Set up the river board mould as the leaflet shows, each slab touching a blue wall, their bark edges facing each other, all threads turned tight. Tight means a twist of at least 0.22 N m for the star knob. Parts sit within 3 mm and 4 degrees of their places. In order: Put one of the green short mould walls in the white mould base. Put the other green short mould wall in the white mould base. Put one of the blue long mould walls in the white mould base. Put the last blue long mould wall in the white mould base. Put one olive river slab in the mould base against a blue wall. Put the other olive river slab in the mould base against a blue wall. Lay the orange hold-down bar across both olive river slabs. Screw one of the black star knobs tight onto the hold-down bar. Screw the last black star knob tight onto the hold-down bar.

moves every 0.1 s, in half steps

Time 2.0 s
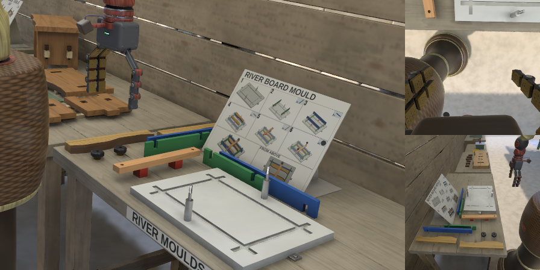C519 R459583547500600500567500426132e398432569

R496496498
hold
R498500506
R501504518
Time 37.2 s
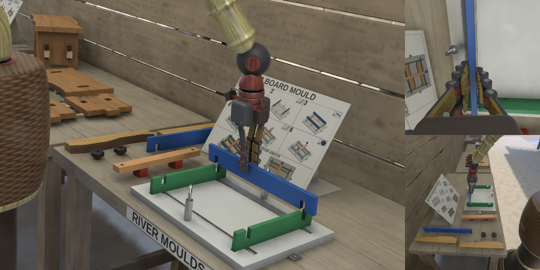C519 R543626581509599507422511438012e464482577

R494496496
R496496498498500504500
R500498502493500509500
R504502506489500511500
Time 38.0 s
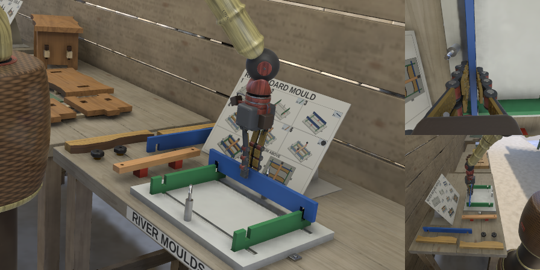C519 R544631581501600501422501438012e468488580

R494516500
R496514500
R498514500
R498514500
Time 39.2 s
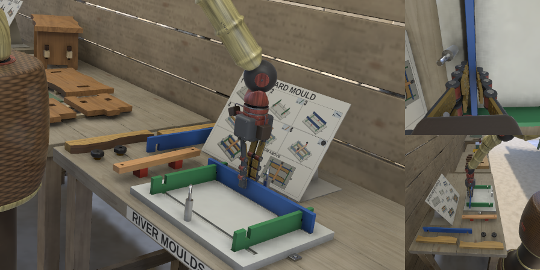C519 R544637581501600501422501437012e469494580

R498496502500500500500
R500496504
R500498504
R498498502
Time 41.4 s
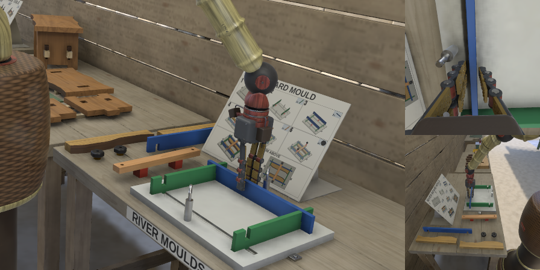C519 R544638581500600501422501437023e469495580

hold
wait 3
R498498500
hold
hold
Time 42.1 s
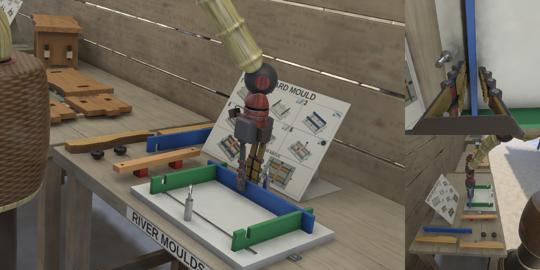C519 R544639581500600501422501437023e470495580

hold
R496482500
R494468502
R492444507500496498500
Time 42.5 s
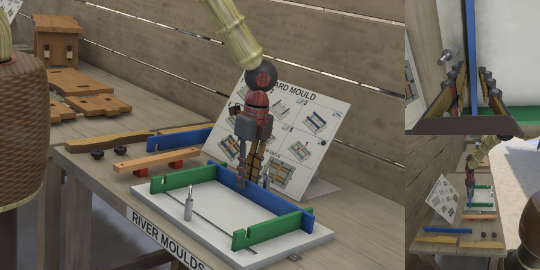C519 R544636582500600501422501437023e469493580

R487430515500492500500
R476434532500482500500
R463452549500474500505
R454474561500468500500
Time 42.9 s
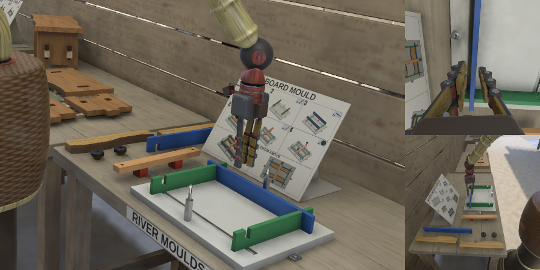C519 R541625586501600501428502430023e463481584

R453488568500464500500
R451498570500462502500
R451498570500464502500
R449498570500464500500
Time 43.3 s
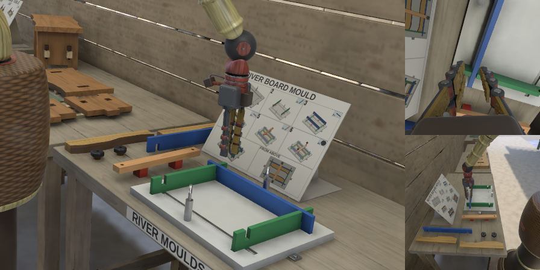C519 R530623603501600501452501412028e459477592

R449498570500462500500
R449500570500462500500
R449500570500464500500
R451498570500464500500
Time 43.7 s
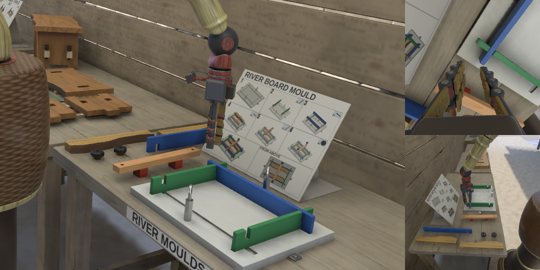C519 R520624618501600500478500403028e454474601

R451498568500464500500
R451500568502464502500
R451500570502462500500
R451500570500462500500
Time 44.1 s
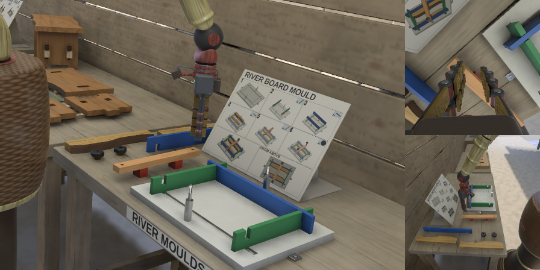C519 R510624633501600500505500400028e449472610

R451500570500464500500
R451498570500464500500
R449500570500462500500
R451500570502462502500
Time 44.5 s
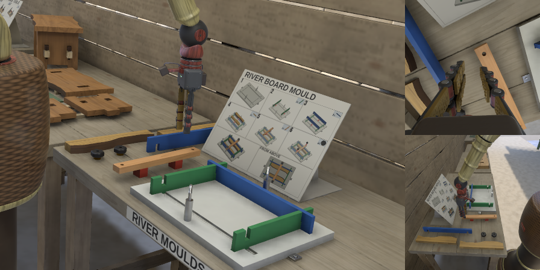C519 R500625648501600500532499405028e444472619

R451500568502464502500
R455500565500466500500
R456500559500468500500
R467498544502474500500
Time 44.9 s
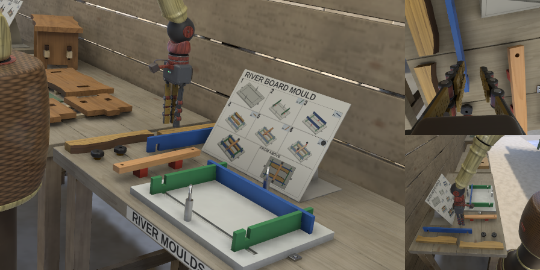C519 R491626663501600500555499417028e439472627

R478498528502482500500
R491496513
R496496502
hold
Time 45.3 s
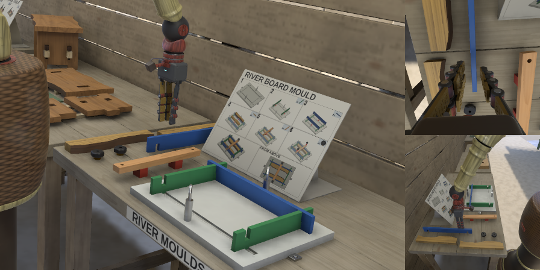C519 R488626667501600500562499421028e437472630

R500498496
hold
hold
R500496496
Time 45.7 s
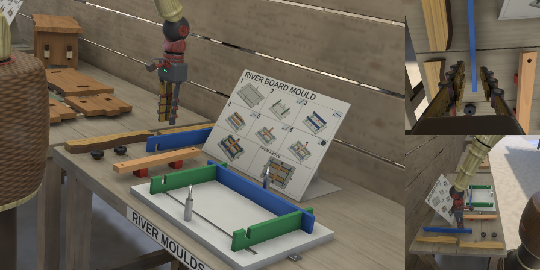C519 R488626667501600500562500421028e438472630

R502498496
hold
hold
hold
R506500504
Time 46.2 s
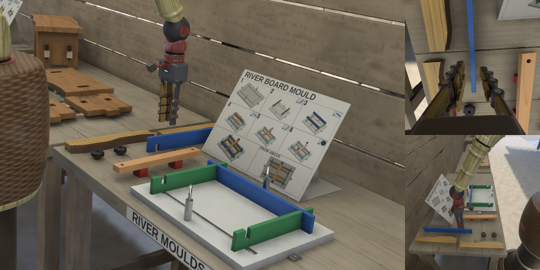C519 R488626667501600500561500421028e438472629

R517504513
R532512524500500502500
R543518535
R549522537
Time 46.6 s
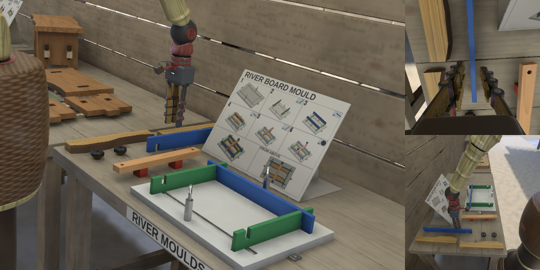C519 R495629672500600500561500421028e442478632

R545524535
R534528526
R523532518
R513534509
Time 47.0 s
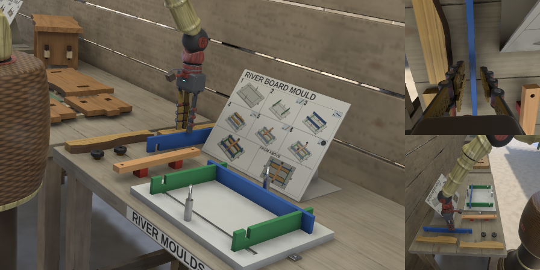C519 R503636678499600500561500421028e446488636

R504532502500500500485
R500524498
R500514498
R500504500
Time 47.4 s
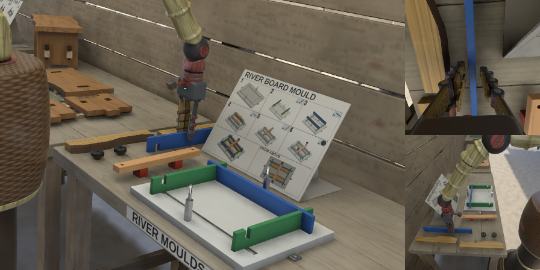C519 R503642679499600500561500421028e448493637

hold
hold
R498496498500500500484
hold
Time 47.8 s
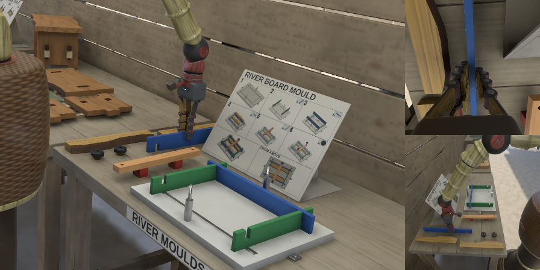C519 R503642679499600500561500421012e448493637

hold
hold
hold
hold
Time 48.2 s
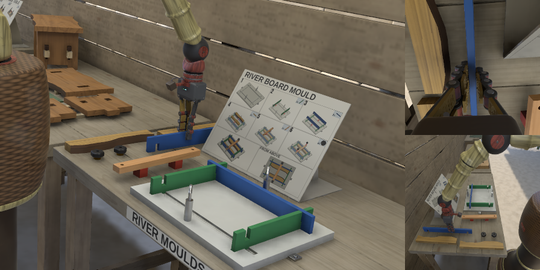C519 R503642679499600500561500421012e448493637

hold
hold
R496484496
R491470493
R475450488502504498500
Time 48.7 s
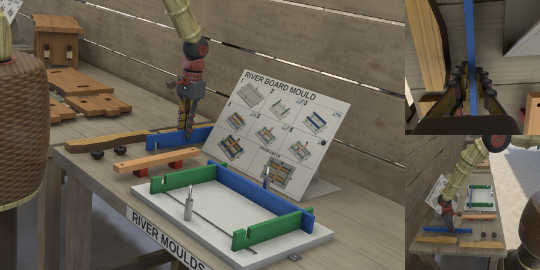C519 R503640678499600500561500421012e447491637

R452438477500508500500
R429436467500510500500
R417440462500512502500
R411448456498514502500
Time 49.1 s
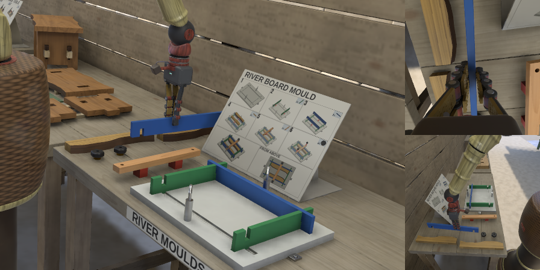C519 R492629673500600500557500418012e439475632

R413450454498516502500
R416452448498518502500e452446471
R423452437498522504500e457448463
R436456422496528504500e465454458
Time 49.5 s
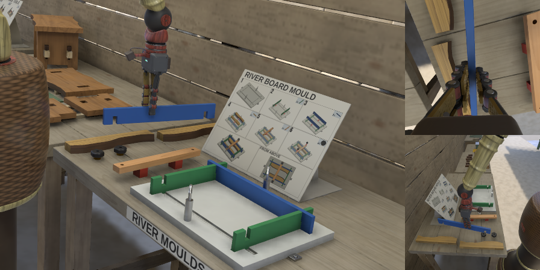C519 R473620664500600500546500411012e427462625

R454462411496532502500
R471472404496534502500
R487478401498536502500
R503486400496538502500
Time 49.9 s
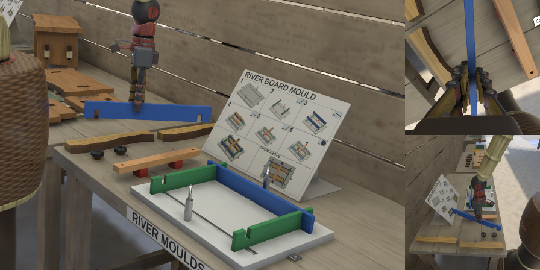C519 R464613645498600499524499403012e422453614

R515492399496538502500
R525494398496536502500
R529496398496536500500
R531498400494536500500
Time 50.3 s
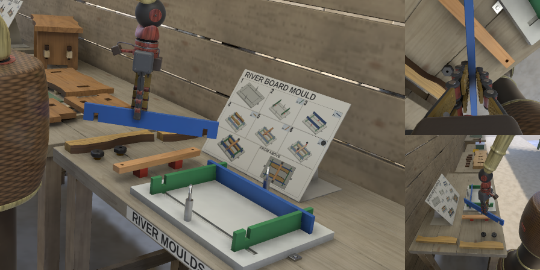C519 R467612624495600499496498400012e426451603

R535498401494538500500
R541498403494538498500
R545500405494536498500
R549502404494536498500
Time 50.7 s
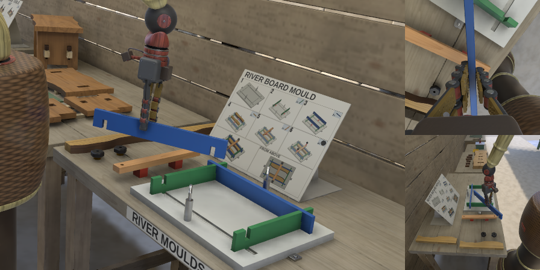C519 R476613601494600497466495406012e431452592

R553504406494538498500
R558504408494538498500
R560504410494536498500
R562504409494536498500
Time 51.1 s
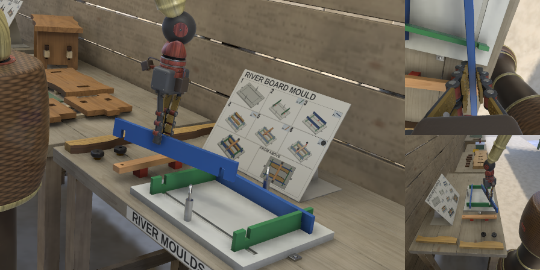C519 R487614581492600496442492419012e438456581

R562508413494534498500
R557514424494530498500
R548520436494526498500
R529520458496518498500
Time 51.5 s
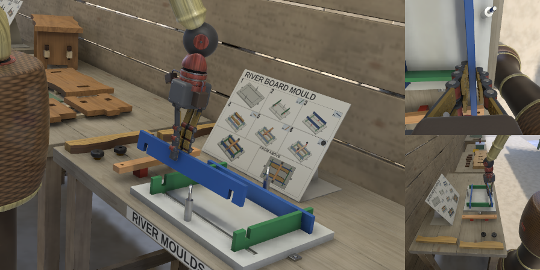C519 R499618565491599495425490435012e446463573

R515516479
R504506494498502498500
R500498498
hold
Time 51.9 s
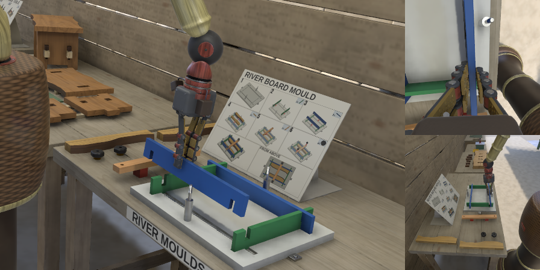C519 R501620562491599495423489438012e448465571

hold
R509500487498500498500
R520504474
R528506466
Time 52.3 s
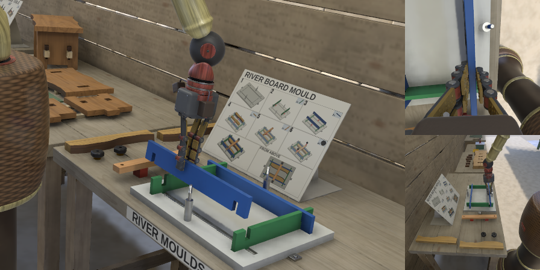C519 R503621559491599494423489438012e450467570

R530506464500500498500
R522510470
R513514479
R503514492498500498500
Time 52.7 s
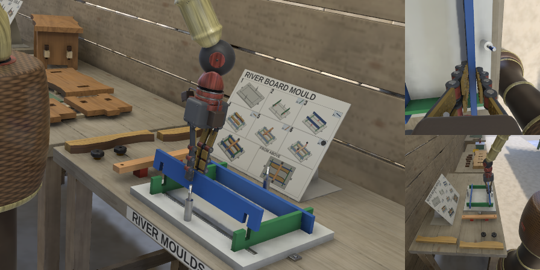C519 R509625553491599494422490438012e453471566

R500508500
R498504502
R500500502
R502498502
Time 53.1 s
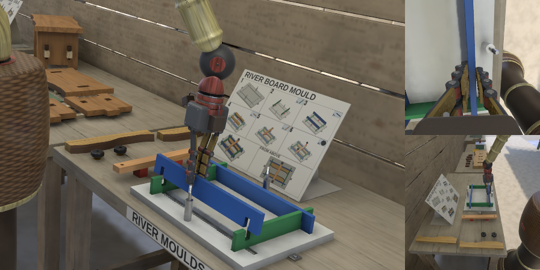C519 R509627553492599493422490438012e454473566

R502496504500500498500
R496498500505500492500
R492500497509500487500
R489506493509500487500
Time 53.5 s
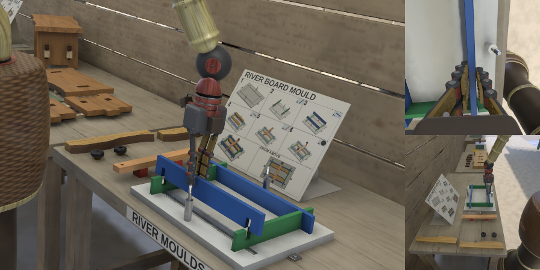C519 R509627553497600497422495437012e453472565

R491512493505500492500
R494518496504500496500
R496520500
R498518502
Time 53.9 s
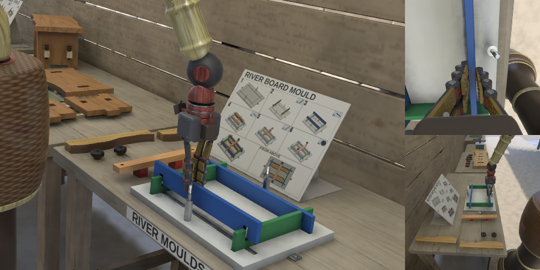C519 R509632552500600500422500437012e453475563

R498514500
R496514500
R498514498
R498512498
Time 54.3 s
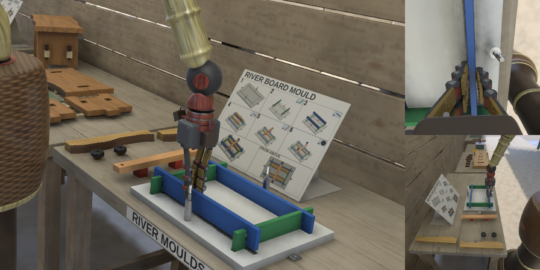C519 R509636552500600500422500437012e455478562

R498508498
R498506500
R498504500
R498500500
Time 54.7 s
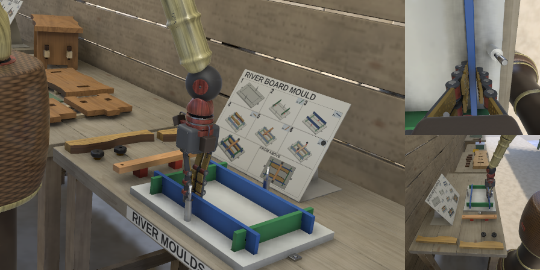C519 R509639552500600500422500437012e456480562

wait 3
R498496500498500498500
R496496500
hold
hold
R496496500500500500511
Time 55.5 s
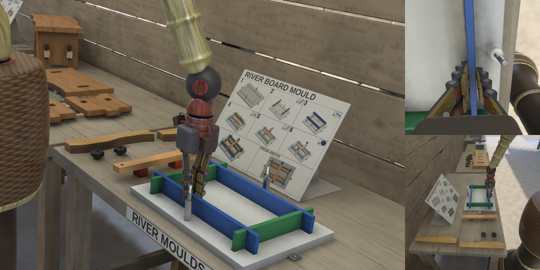C519 R509639552500600500422500437012e456480562

hold
hold
hold
R498496500
